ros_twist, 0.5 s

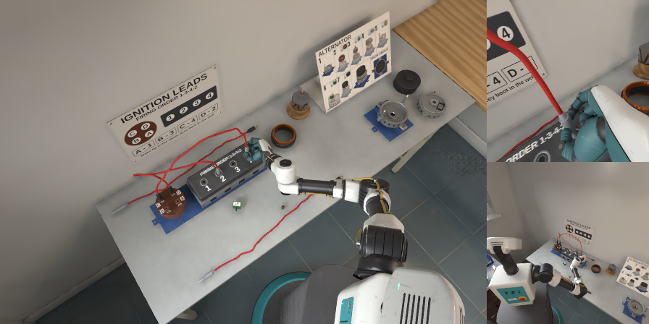R 458 -544 124, 81 6 -59, 7 -100 0, 4, tips 17 33 106, 19 59 108, 6 45 62, -10 43 56, -22 42 51. Base. Camera 302 76 1374, 11 -41 -90, -97 -24 -1

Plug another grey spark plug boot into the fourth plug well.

twist: {linear: {x: 0.002, y: -0.004, z: -0.016}, angular: {x: 0.00, y: 0.00, z: 0.00}}
gripper: {position: 0.000}
thumb: {thumb_x: 0.000, thumb_y: 0.000, thumb_z: 0.000}
index: {index_x: 0.000, index_y: 0.000, index_z: 0.000}
middle: {middle_x: 0.000, middle_y: 0.000, middle_z: 0.000}
ring: {ring_x: 0.000, ring_y: 0.000, ring_z: 0.000}
little: {little_x: 0.000, little_y: 0.000, little_z: 0.000}
cmd_vel: {linear: {x: 0.000, y: 0.000}, angular: {z: 0.000}}
